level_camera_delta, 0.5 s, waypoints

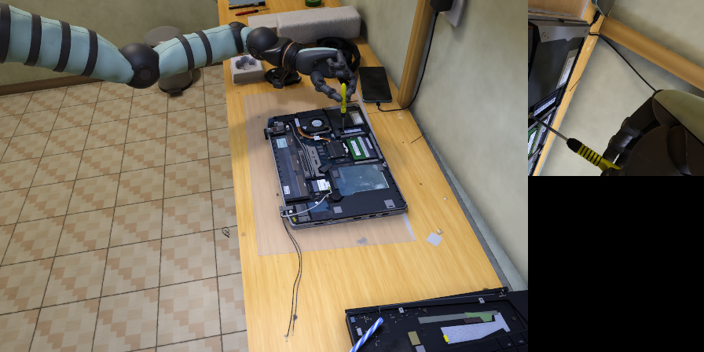R 132 489 687, 31 18 -93, 95 2 32, 4, tips 15 35 124, 21 55 125, 5 54 125, -12 43 56, -28 40 51. Base. Camera 610, -6 73 69, 100 8 0

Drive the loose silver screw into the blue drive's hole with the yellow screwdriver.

R501497498500479501496t505533484i498481490m500485492r500500501l500500500 B500500500
